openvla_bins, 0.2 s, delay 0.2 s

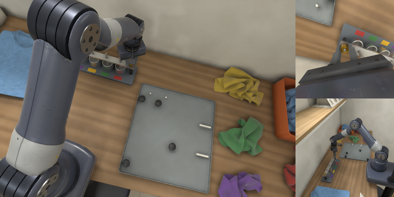R -78 -165 822, -11 38 92, -93 29 -23, 26. Base. Camera 812, 11 -37 -92

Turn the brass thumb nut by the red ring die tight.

128 128 128 129 129 128 94 128 128 128
